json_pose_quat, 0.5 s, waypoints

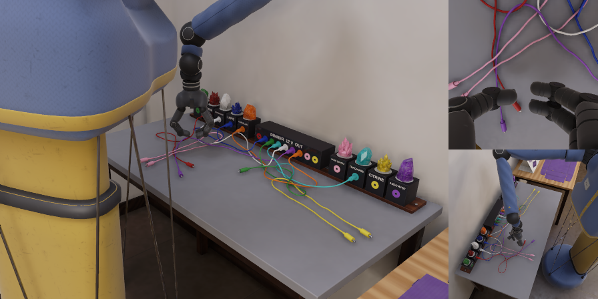R 580 -41 88, 2 -2 -100, 41 -91 3, 18, tips 0 -21 159, 15 19 160, -15 20 160. Base. Camera -837 -649 723, 86 30 -41, 34 -94 2
{"arm": {"position": [0.580, -0.041, 0.088], "rotation": [0.011, 0.977, 0.212, 0.010], "gripper": 0.018, "thumb": [0.000, -0.021, 0.159], "index": [0.015, 0.019, 0.160], "middle": [-0.015, 0.020, 0.160]}, "base": [0.000, 0.000, 0.000]}

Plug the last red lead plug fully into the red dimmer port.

{"arm": {"position": [0.513, -0.066, 0.062], "rotation": [-0.003, 0.865, 0.501, 0.002]}}
